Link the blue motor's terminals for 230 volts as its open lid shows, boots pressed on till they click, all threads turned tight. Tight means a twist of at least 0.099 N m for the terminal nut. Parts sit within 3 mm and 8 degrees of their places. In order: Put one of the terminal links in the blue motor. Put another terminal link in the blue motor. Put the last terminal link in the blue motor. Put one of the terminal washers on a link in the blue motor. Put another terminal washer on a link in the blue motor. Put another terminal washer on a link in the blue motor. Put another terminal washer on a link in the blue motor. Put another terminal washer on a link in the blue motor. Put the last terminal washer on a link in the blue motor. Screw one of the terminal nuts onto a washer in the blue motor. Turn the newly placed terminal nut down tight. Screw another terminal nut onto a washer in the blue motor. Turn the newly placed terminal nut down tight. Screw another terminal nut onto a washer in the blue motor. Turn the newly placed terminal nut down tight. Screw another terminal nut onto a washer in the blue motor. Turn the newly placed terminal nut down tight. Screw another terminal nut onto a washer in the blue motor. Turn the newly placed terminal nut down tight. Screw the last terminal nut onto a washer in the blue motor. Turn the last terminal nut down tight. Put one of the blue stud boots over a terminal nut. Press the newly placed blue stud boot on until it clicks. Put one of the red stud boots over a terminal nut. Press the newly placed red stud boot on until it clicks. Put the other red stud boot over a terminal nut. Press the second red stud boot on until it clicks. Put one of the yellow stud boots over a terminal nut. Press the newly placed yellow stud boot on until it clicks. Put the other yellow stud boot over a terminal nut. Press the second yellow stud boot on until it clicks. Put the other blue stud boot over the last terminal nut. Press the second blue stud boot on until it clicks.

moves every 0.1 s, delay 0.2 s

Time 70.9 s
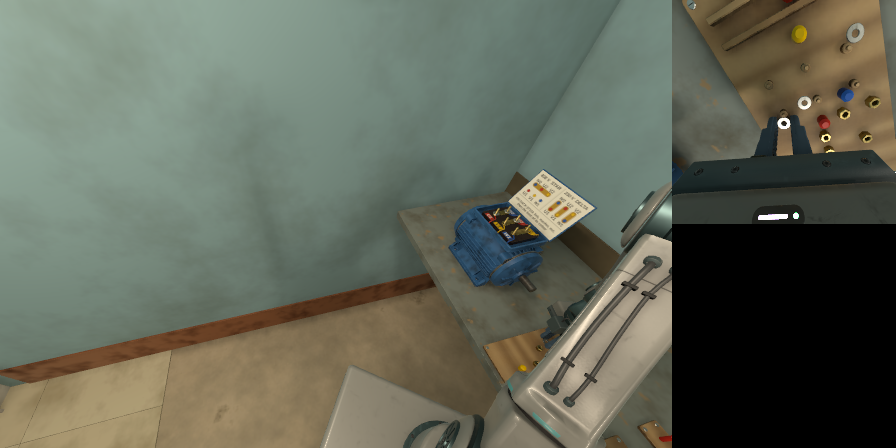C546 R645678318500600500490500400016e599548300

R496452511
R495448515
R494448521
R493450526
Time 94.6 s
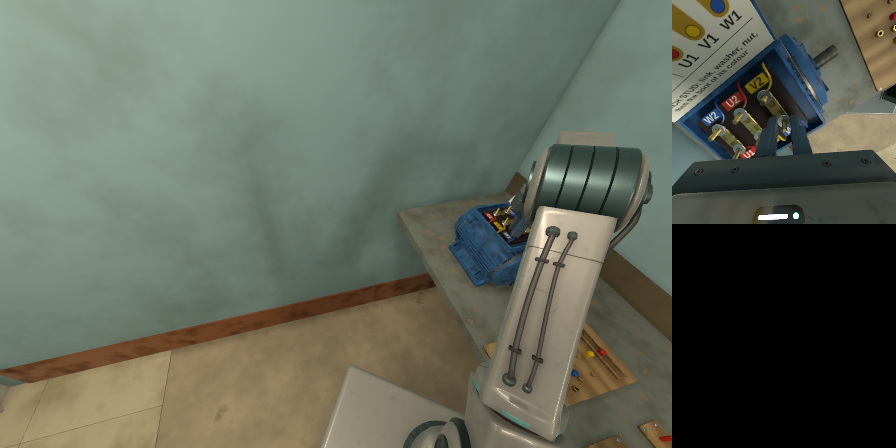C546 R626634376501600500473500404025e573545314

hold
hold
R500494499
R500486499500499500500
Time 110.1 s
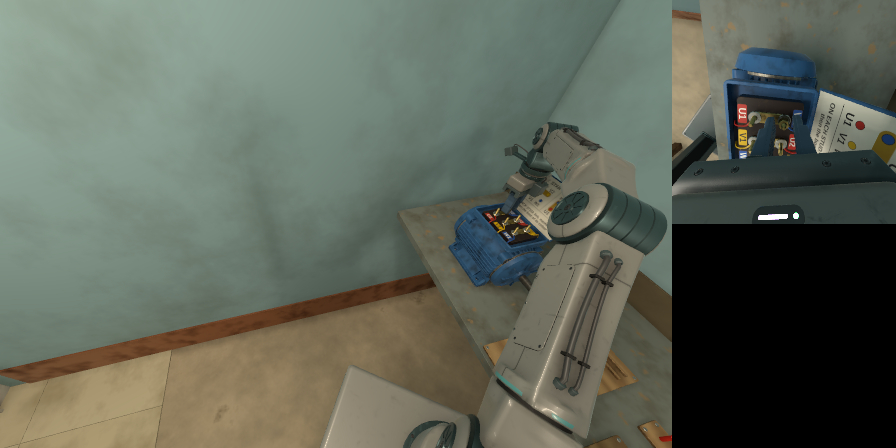C546 R631633398500600501578499563022e597565317

R500499500500437500500
R500500500500437500500
R499500500500437500500
R500500500500437500500
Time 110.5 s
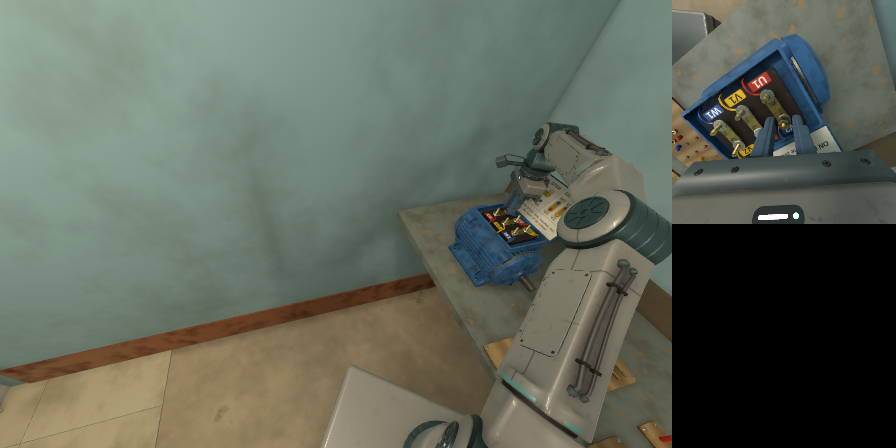C546 R631633398500600500500500600022e601567315

R500500500500437500500
R500500500500438500478
R500500500500457500500
R500499500500481500500
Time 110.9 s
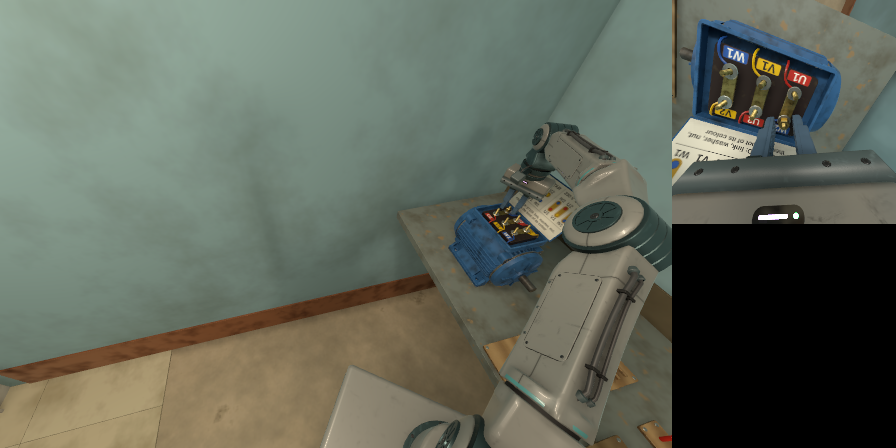C546 R631633398500600500422500563021e603569314

hold
R500499500501501500500
R500500500501520500500
R500500500500544500500
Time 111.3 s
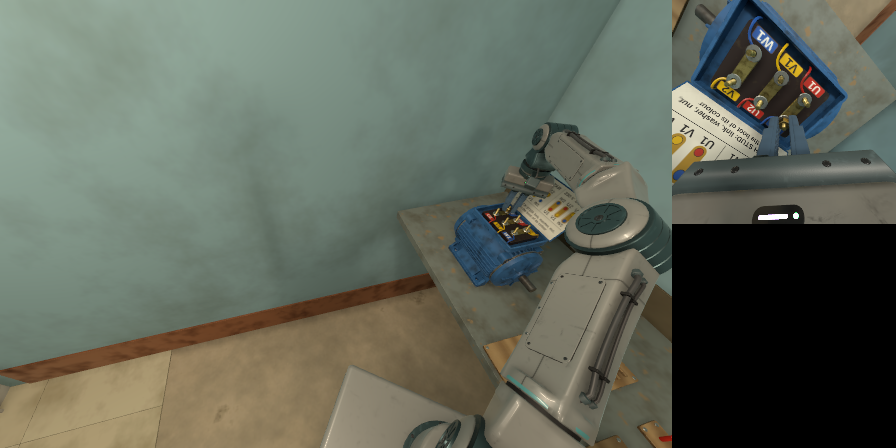C546 R631633397500600500413500549012e604569314

R500500500500559500500
R500500500500563500500
R500500500500563500500e495498503
R500500500500563500500
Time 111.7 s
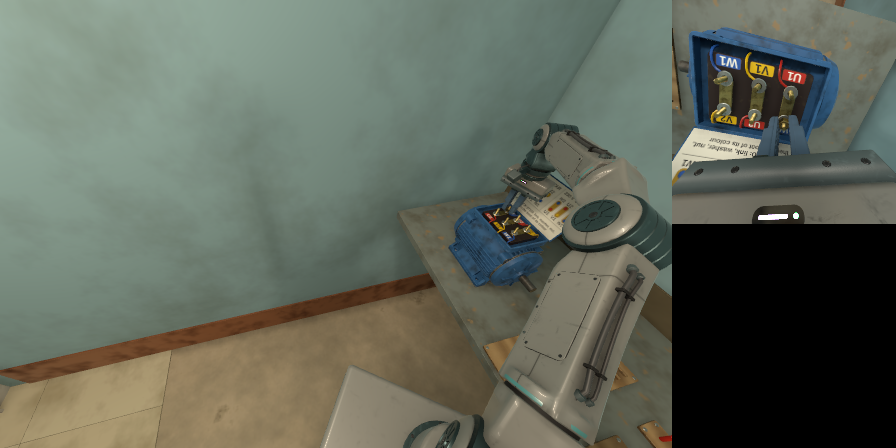C546 R631633398500600501468500595012e601567315

R500500500500563500500
R500500500500564500500
R500500499500564500500
R500500499500563500500
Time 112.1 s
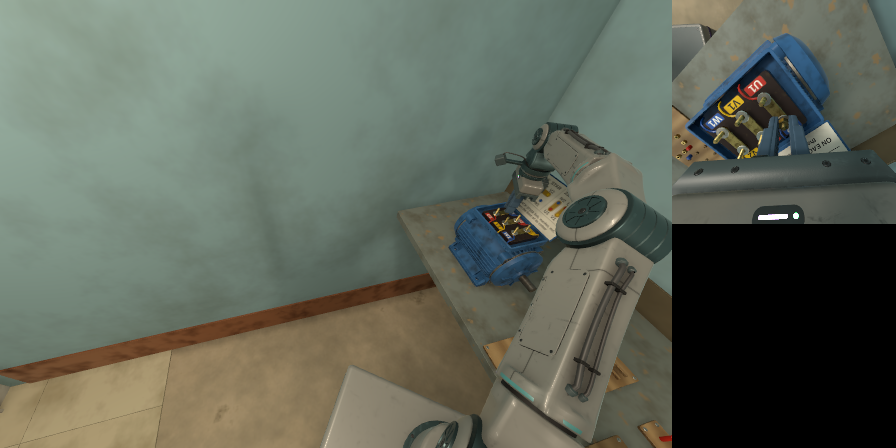C546 R631633398501600501554499584012e599566316

R500500499500563501500
R500500499500563501500
R500500499500563500500
R500500499499563500500
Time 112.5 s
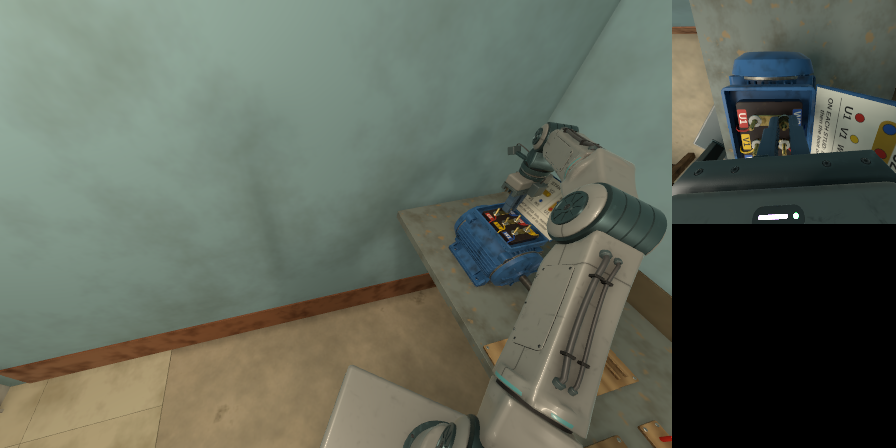C546 R631633398500600501599500510012e595565318

R500500499499564500500
R500500499500564500500
R500500499500563500500
R500500499500563500500
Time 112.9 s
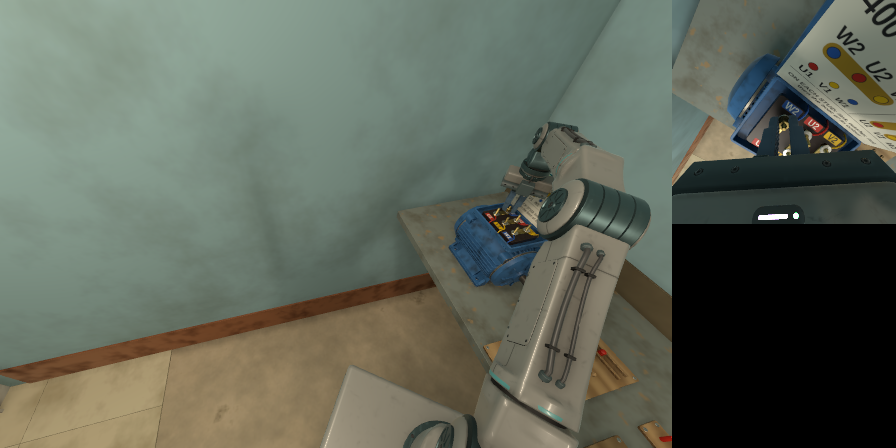C546 R631633398501600501570500428012e591564320

R500500499500563500500
R500500499500563500500e495500504
R500500499500563500500
R500500499500564500500
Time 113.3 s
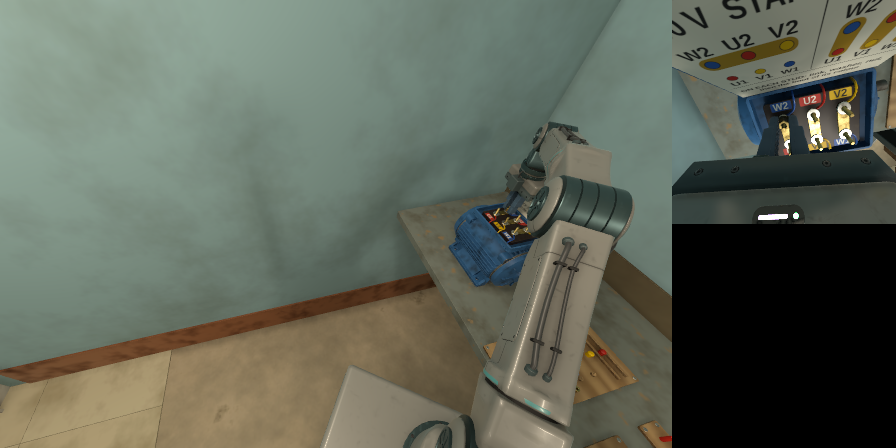C546 R631633397501600500488501401012e588564321

R500501499500564500500
R500501499500563500500
R500501499500563500500
R500501499500563500500
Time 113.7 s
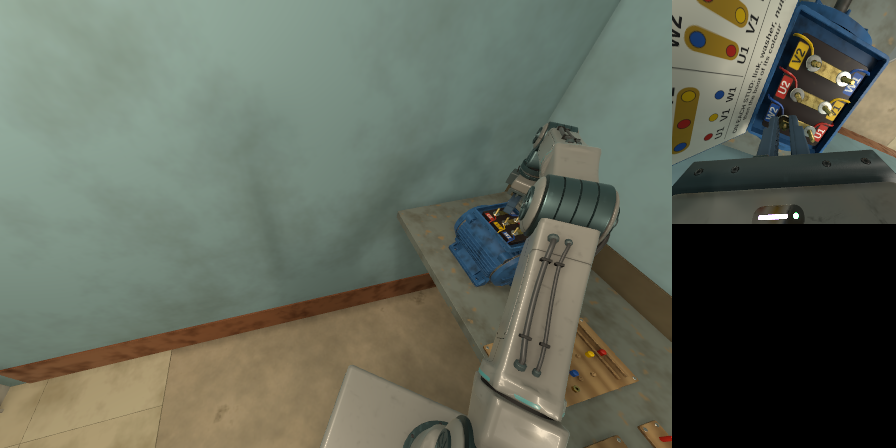C546 R631633398501600501415501448012e585564323

R501501499500563500500
R501501499500562500500
R501501500500543500500
R501500500499520500500
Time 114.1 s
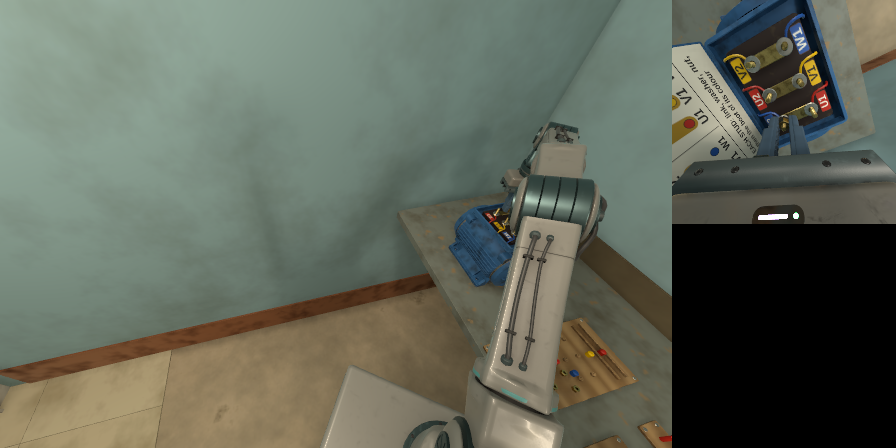C546 R631633398500600501409500542012e582565325

hold
hold
R501500500500499500510
hold
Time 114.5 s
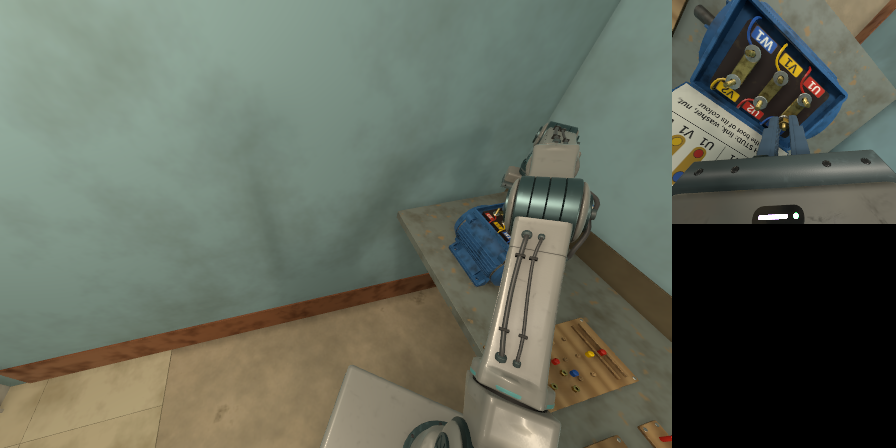C546 R631633398500600500413500549012e581566326

hold
hold
R499500500500498500500
R499500500500480500500
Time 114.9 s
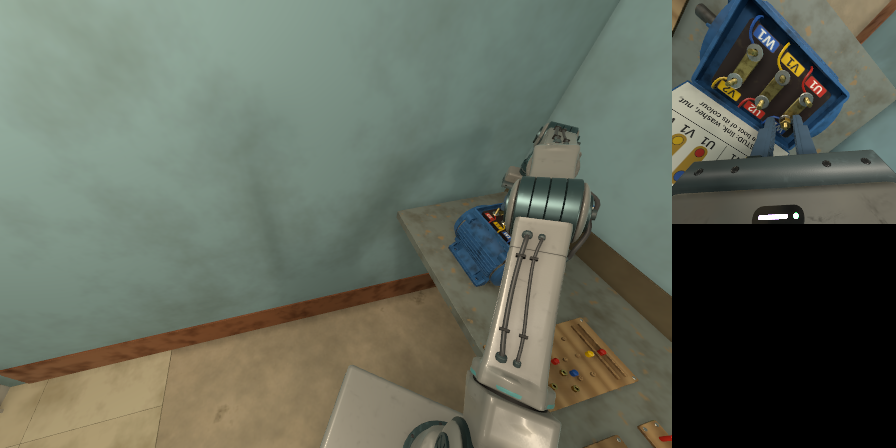C546 R632633398500600500413500549022e581566326

R500500500500456500500
R500500500501441500500
R501500500501437500500
R500499499500437500500
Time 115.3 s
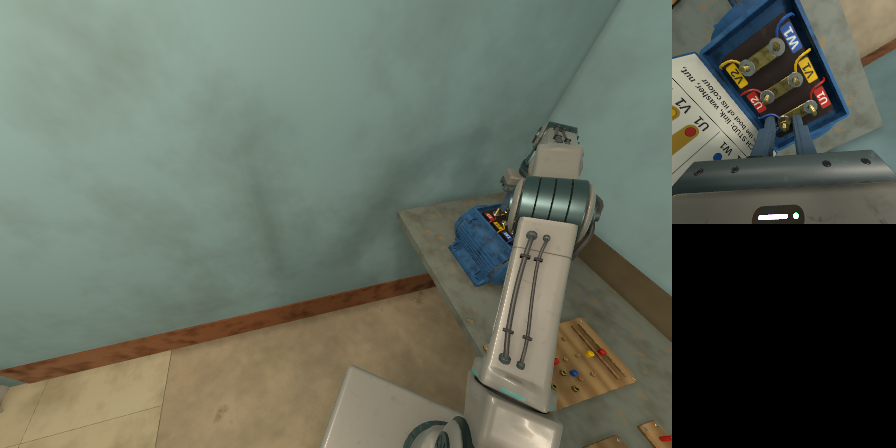C546 R632633398500600500400500500022e583565325

R500500499500437500500
R499500500500437500500
R500500500500437500500
R500500500500437500500
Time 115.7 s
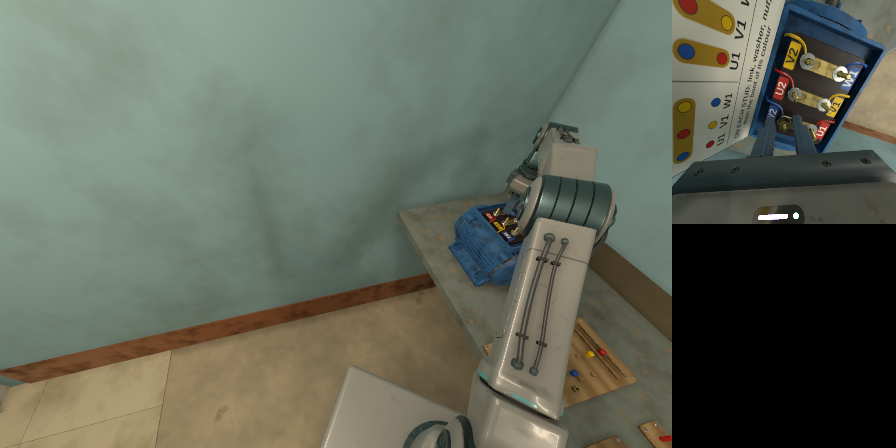C546 R631633397501600501437501422022e586564323

R500500500500437500500
R500500500500436500500
R500500500500436500500
R500500500500437500500
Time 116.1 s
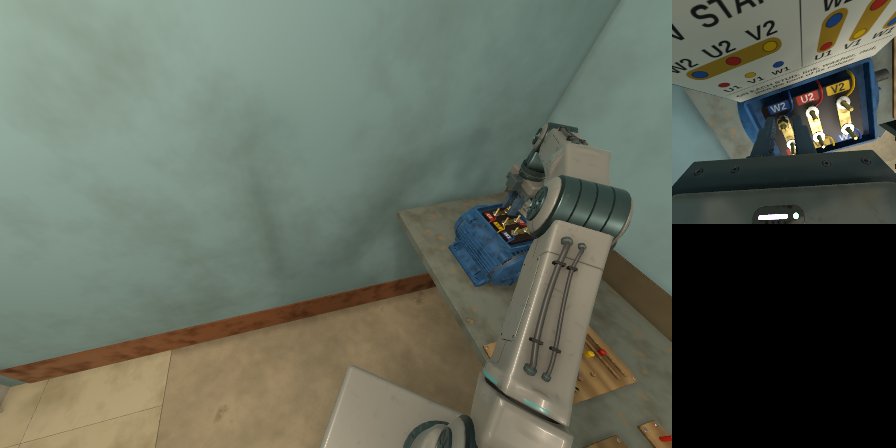C546 R631633397501600501522501402022e589564321

R500500500500437500500e512502494
R500500500500437500500
R500500500500437500500
R500500500500437500500
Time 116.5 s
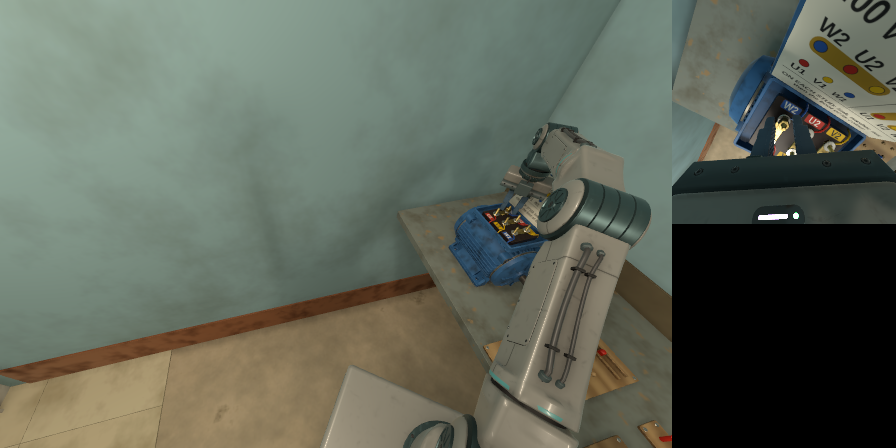C546 R632633398500600501590500457022e594564318

R499500500500437500500
R500500499500437500500
R500499500500436499500
R500499500500436499500
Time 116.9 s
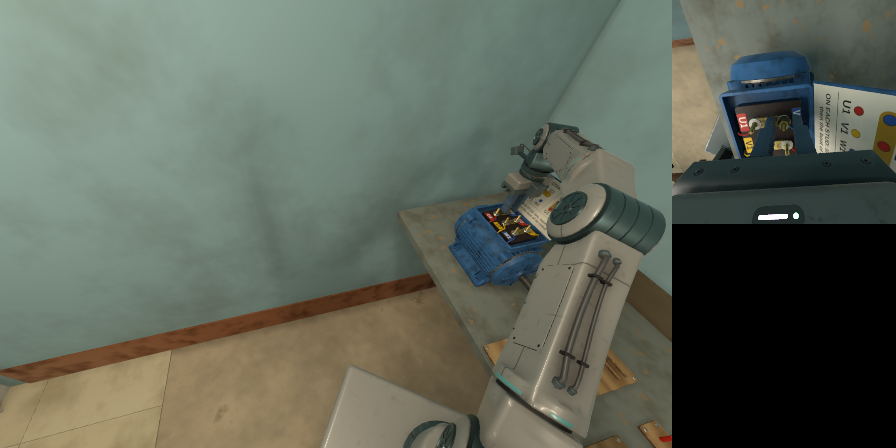C546 R631633397500600500590500543022e597565317

R500500500500437500500
R500501500500437500500
R500500500500437500500
R499500500500437500500
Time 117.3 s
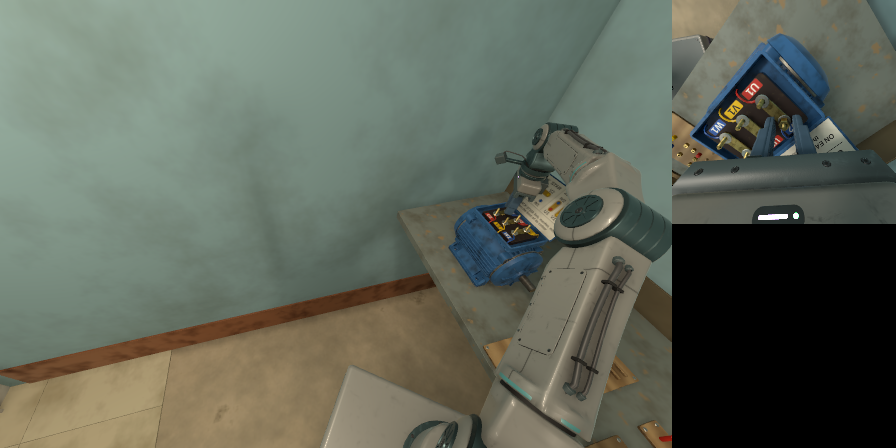C546 R632633398500600500522500597022e600567316

R500499500500437500500
R501500500500437500500
R500500500500438500478
R500500500500457500500
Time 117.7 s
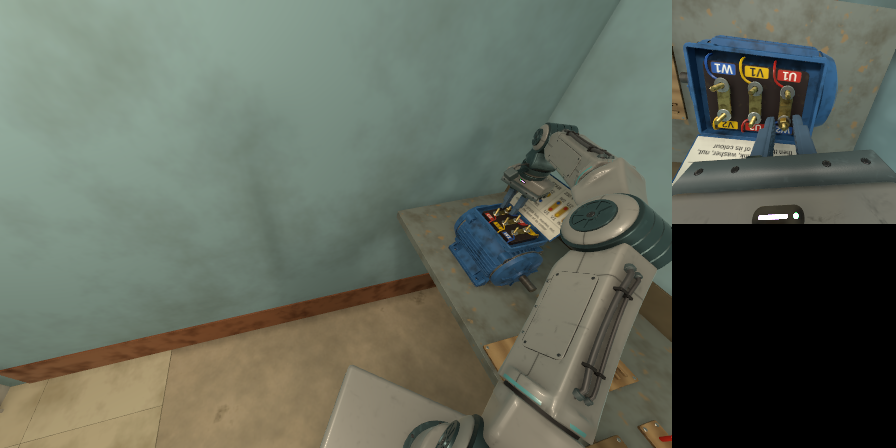C546 R631633398500600500438500578022e602568315

R500499500500481500500
hold
R500500500501501500500
R500500500501520500500e501499499
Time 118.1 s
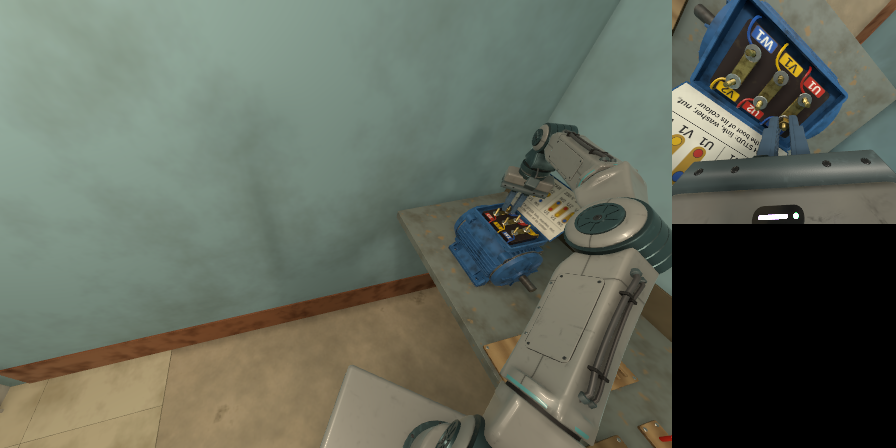C546 R631633397500600500413500549012e604569314

R500500500500544500500
R500500500500559500500
R500500500500563500500
R500500500500563500500
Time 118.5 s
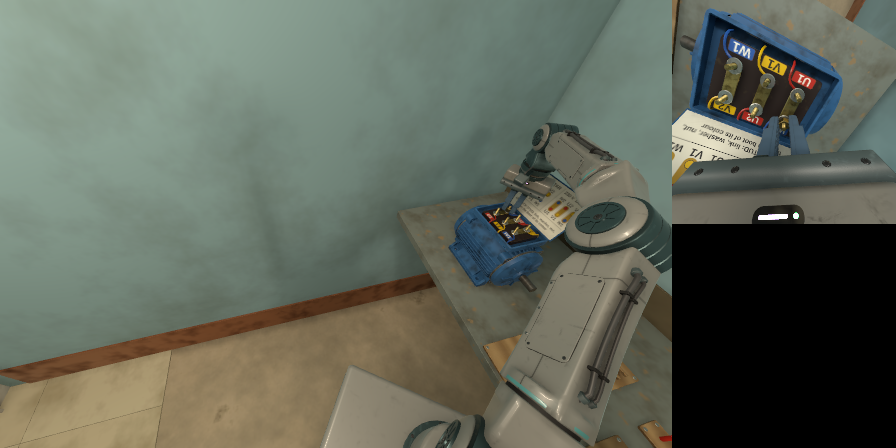C546 R631633398500600501448500585012e603568314

R500500500500563500500
R500500500499563500500
R500500500499564500500
R500500499500564500500
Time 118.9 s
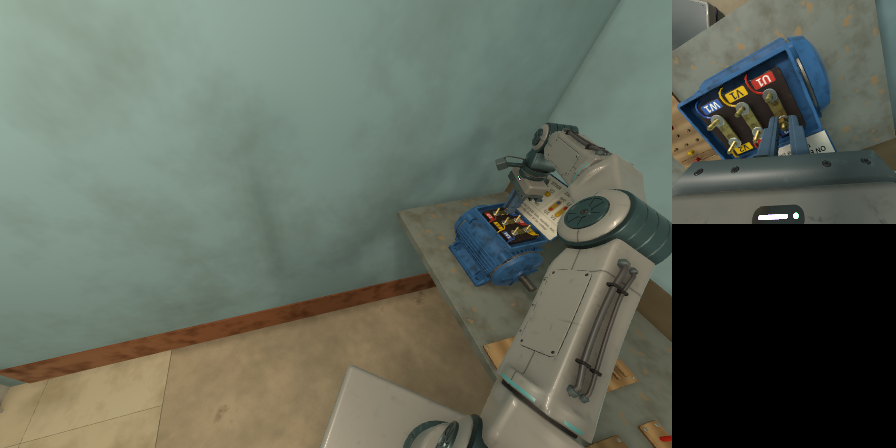C546 R631633398500600500534499594012e599566316

R500500499500563500500
R500500499500563500500e495498503
R500500499500563500500
R500500499500563500500
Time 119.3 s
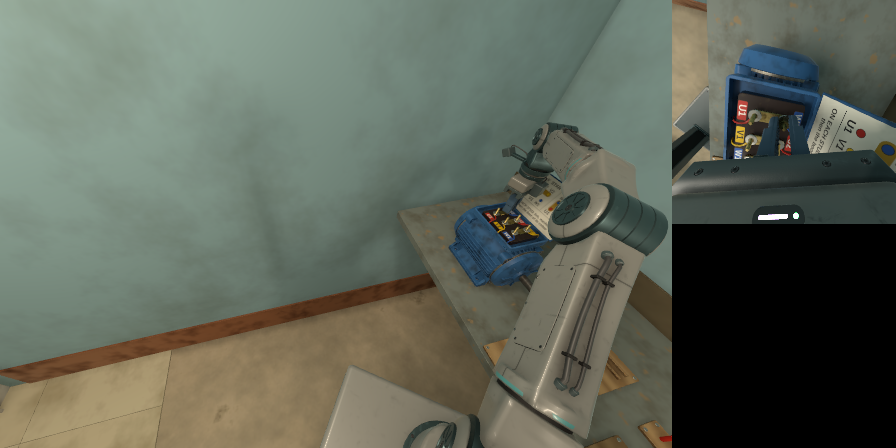C546 R631633398500600501595499532012e596565317

R500500499500563500500
R500500499500564500500
R500500499500564500500
R500500499500563500500
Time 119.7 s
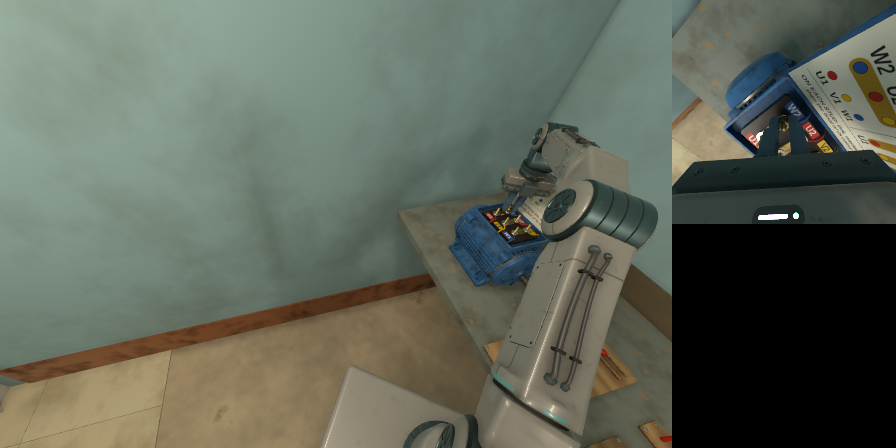C546 R631633398501600501584500446012e593564319

R500500499500563500500
R500500499500563500500
R500500499500563501500
R500500499500563501500
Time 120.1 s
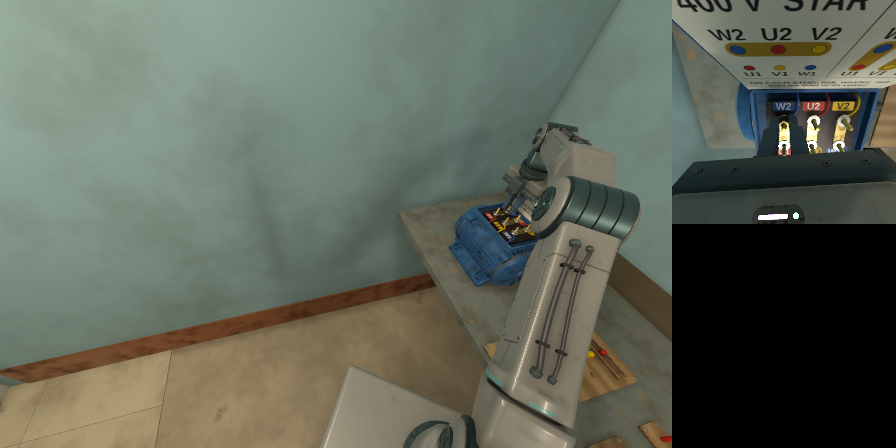C546 R631633397501600501510501401012e589564321

R500501499500564500500
R500501499499564500500
R500501499499563500500
R501501499499563500500
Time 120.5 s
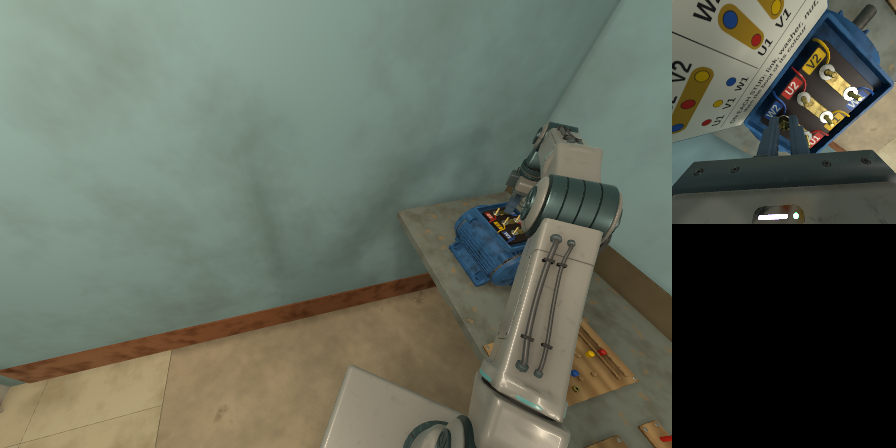C546 R631633398500600501428501430012e585564323

R501501499500563500500
R501501499500563500500e495501503
R501501499500562500500
R501501499499544500500
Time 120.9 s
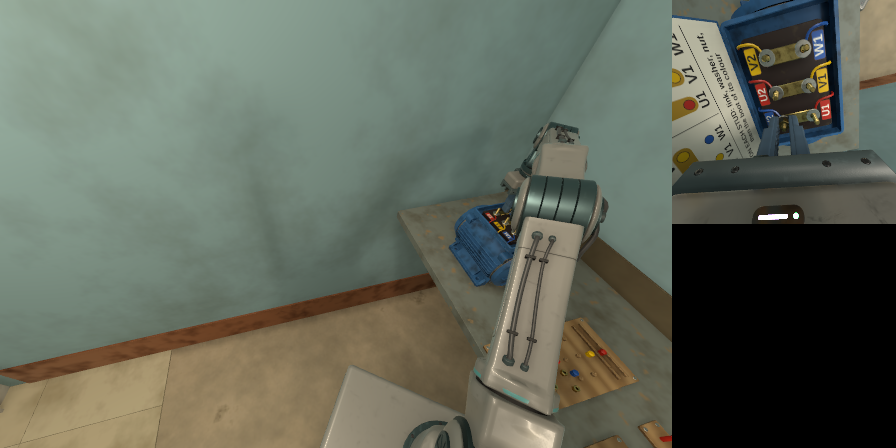C546 R631633398500600501401500512012e583565325

hold
R501500499500504500500
hold
hold
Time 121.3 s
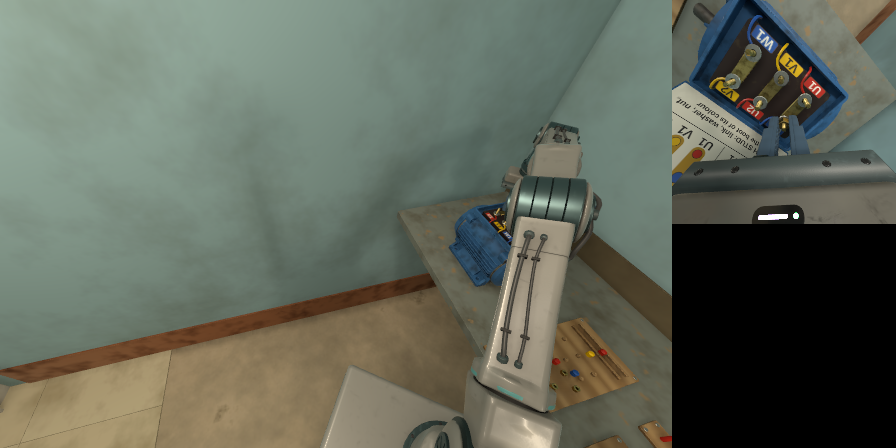C546 R631633398500600501413500549012e581565326

R500500499500499500510
hold
R500500500500498500500
R500500501500480499500
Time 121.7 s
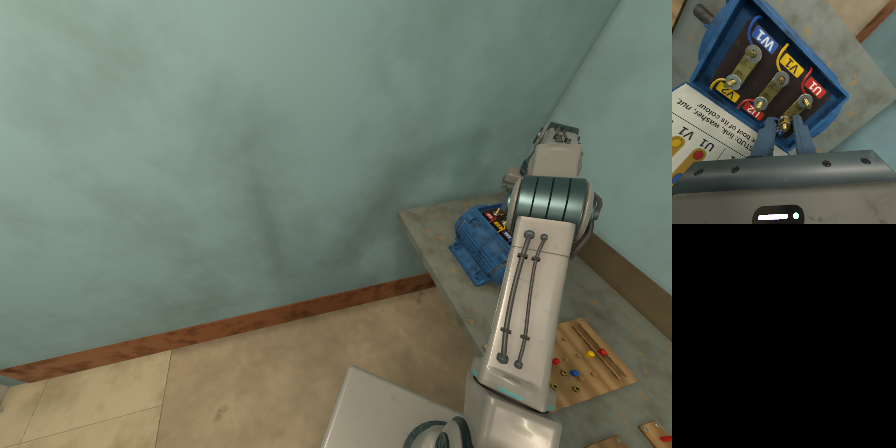C546 R631633397500600501413500549022e581565326

R500500501500456500500
R500500500500441500500
R501500499500437500500
R500500500500436500500
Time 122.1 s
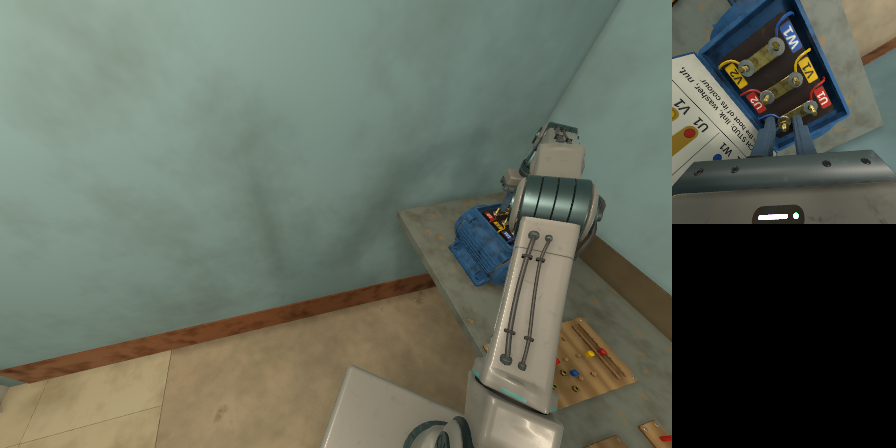C546 R632633398500600500400500500022e583565325

R500500500500436500500
R500500500500437500500
R500500500500437500500
R500500500500437500500
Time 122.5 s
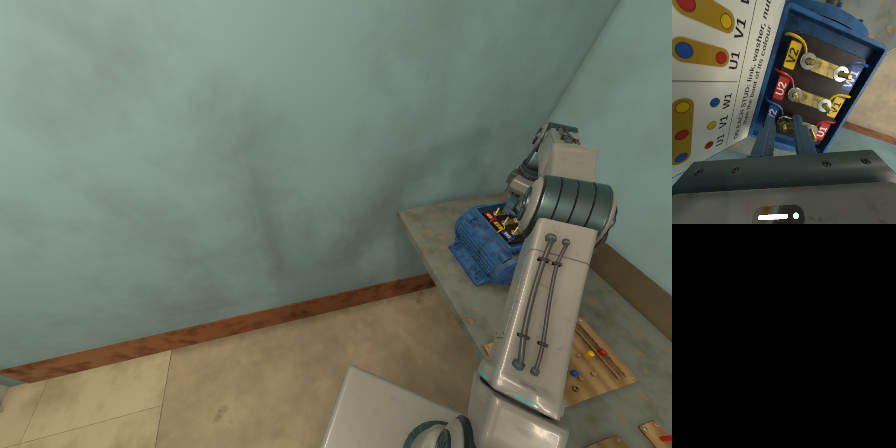C546 R632633397500600500438501422022e586564323

R500500500500437500500
R500500500500437500500
R500499500500437500500
R500500500500437500500
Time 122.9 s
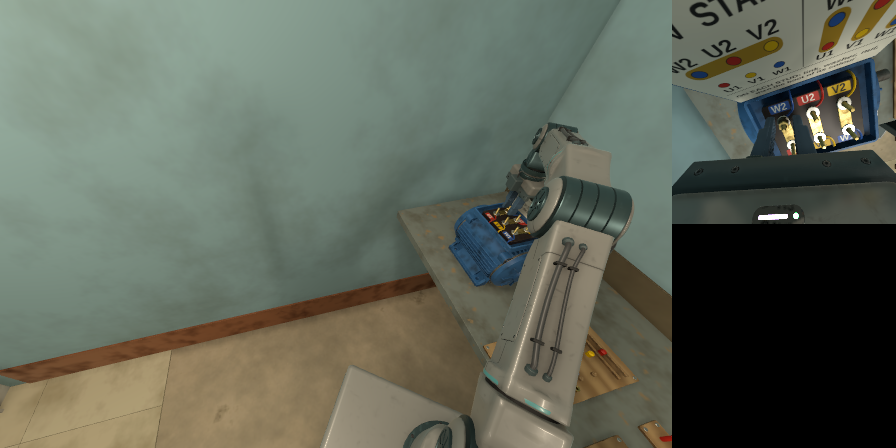C546 R632633398500600501522500402022e590564321

R500500500500436500500
R499500500500436500500
R500500500500437500500
R500500499500437500500
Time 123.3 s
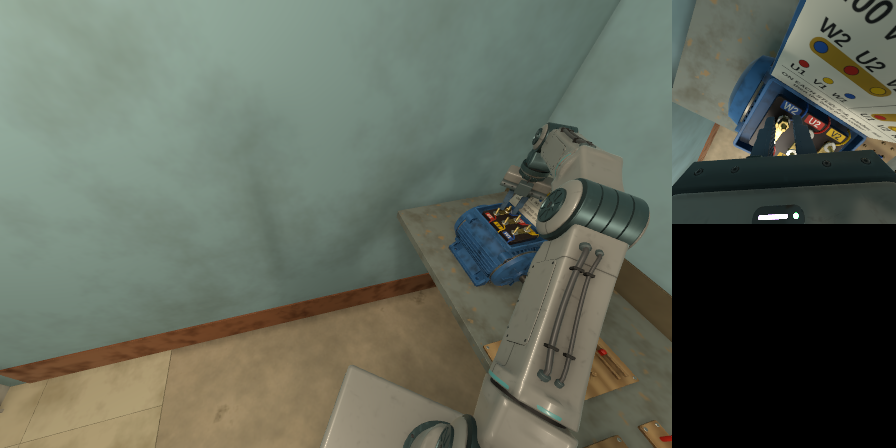C546 R631633398500600501590500457022e593564319

R500500499500437500500
R499500500500437500500
R500500500500437500500e511504495
R500499500500437500500
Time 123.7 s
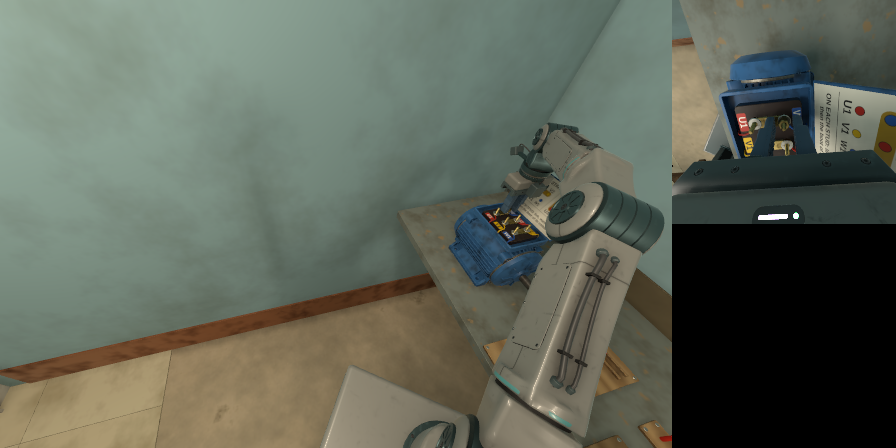C546 R631633397500600500590500543022e596565317

R501499500500437500500
R500500500500437500500
R499501500500436500500
R500500500501436500500
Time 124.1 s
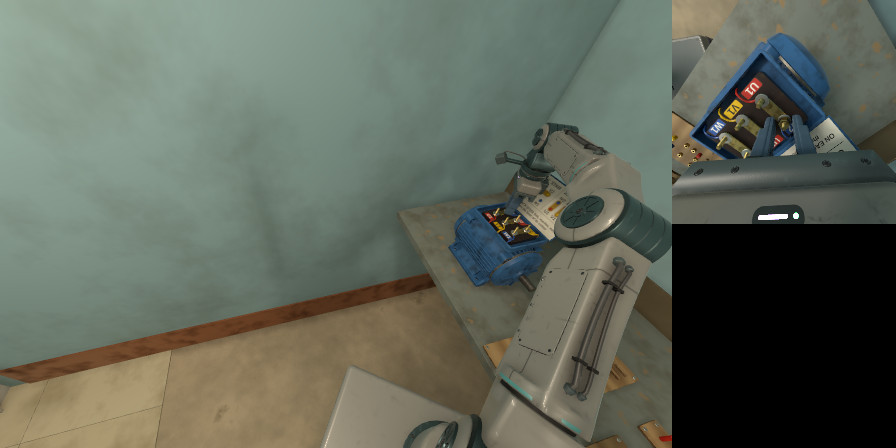C546 R632633397500600500523500597022e600567316

R500499500501437500500
R500500500500437500500
R500500500500438500478
R500500500500457500500
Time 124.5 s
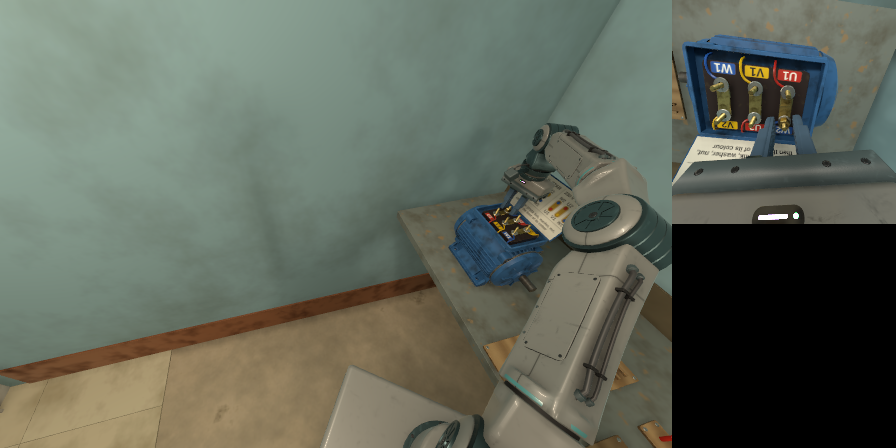C546 R631633397500600500438500578022e603568314

R500499500500481500500
hold
hold
hold
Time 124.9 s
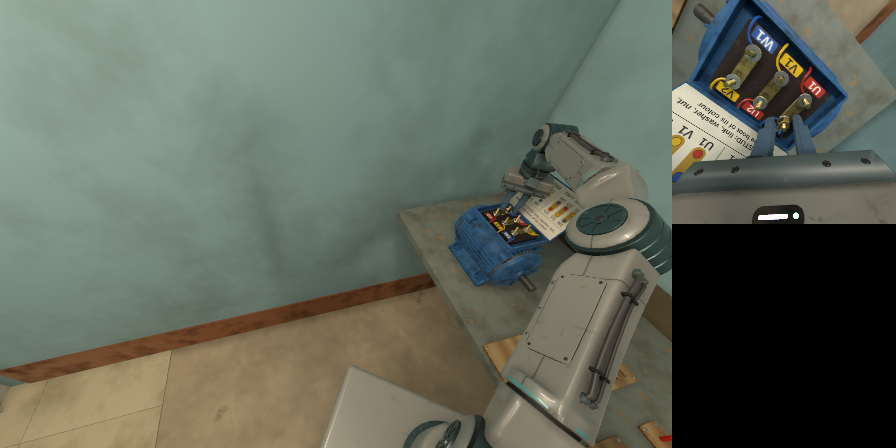C546 R631633398500600500413500549012e604569314

R500501500500502500500
R500501500500520500500
R500501500500544500500
R500501500500559500500e496496501
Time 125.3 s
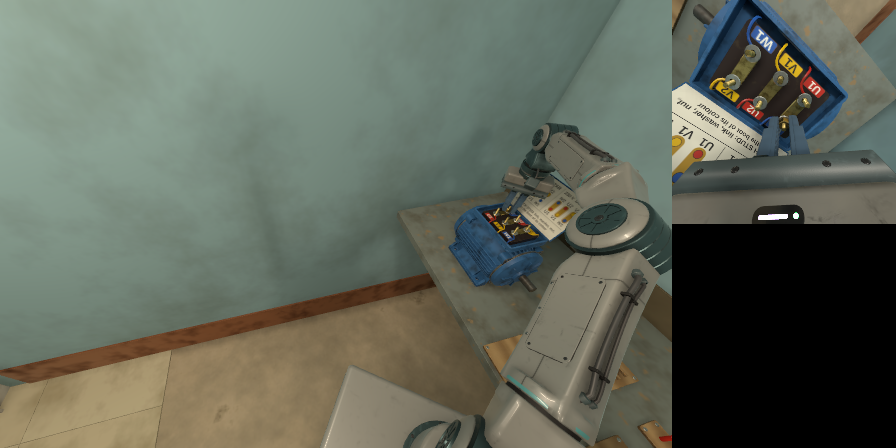C546 R631633398500600500418500557012e604569314

R500501500500562500500
R500501500500563500500
R500501500500563500500
R500501500499563500500
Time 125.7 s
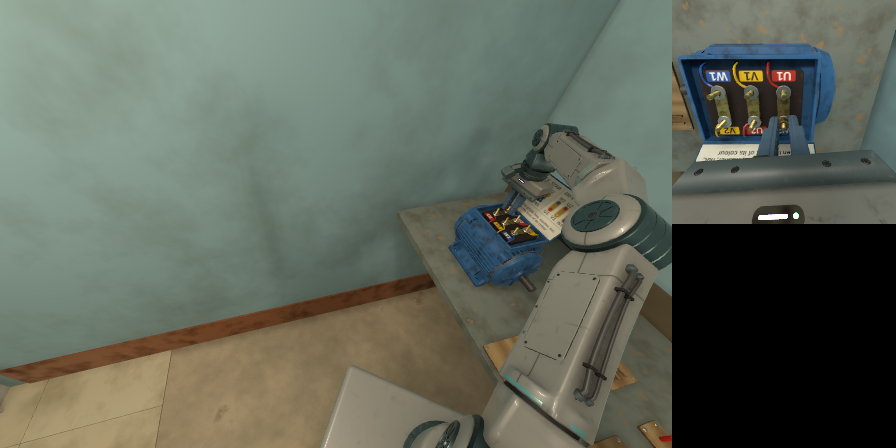C546 R631633398500600501490499599012e601567315

R500501500499563500500
R500501499499563500500
R500501499500563500500
R500501499500563500500
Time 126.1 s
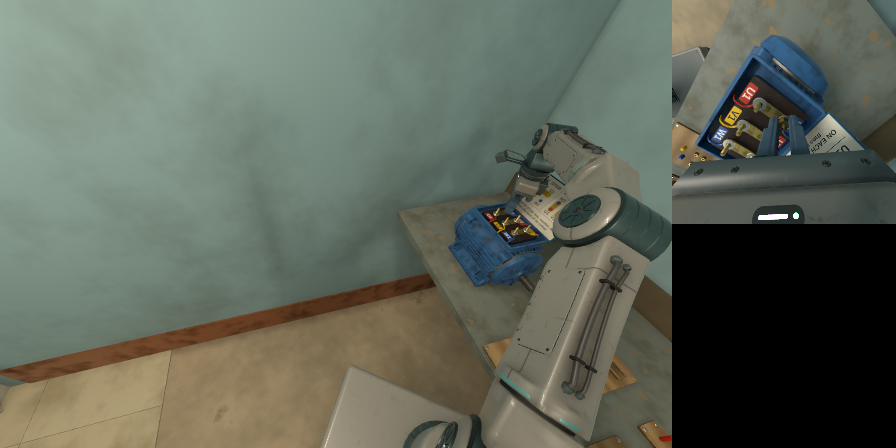C546 R631633398500600501571499570012e598566317

R500501499499563500500
R500501499499563500500
R500501499499563500500
R500501499500563500500
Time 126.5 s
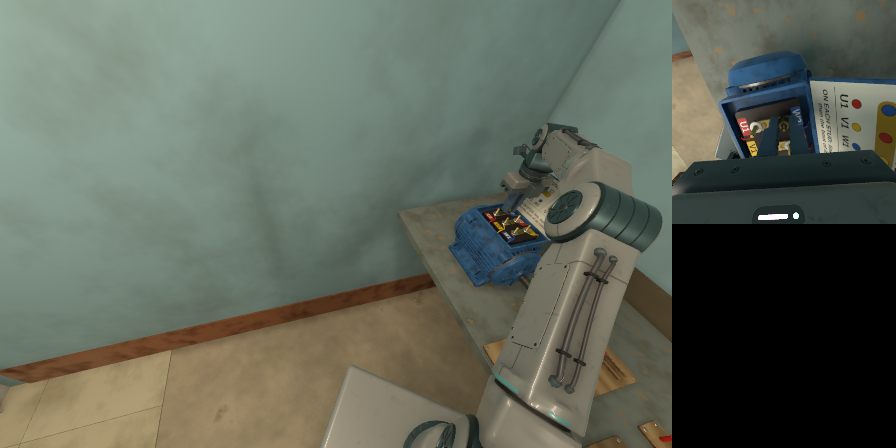C546 R631633398500600501599500489012e594565318

R500501499500563500500e495499503
R500501499500563500500
R500501499500563500500
R500501499500563500500
